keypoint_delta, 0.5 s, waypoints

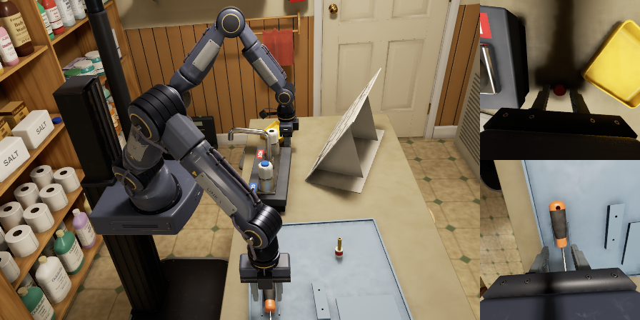R -13 798 588, 0 100 0, 100 0 -6, 44. L 104 847 1302, 0 100 0, 17 0 99, 40. Base. Camera 867, -6 57 82, 100 10 0

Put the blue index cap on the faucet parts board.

R500500500 L490359468499501499499501499 B500500500
